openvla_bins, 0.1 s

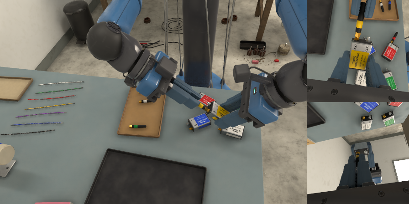R 88 -5 492, 82 52 24, 32 -76 57, 7. L 165 32 514, -48 38 79, 33 -76 56, 34. Camera 542, -12 -63 -77

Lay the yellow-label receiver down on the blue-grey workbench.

128 128 128 93 105 118 1 128 128 128 128 128 128 0
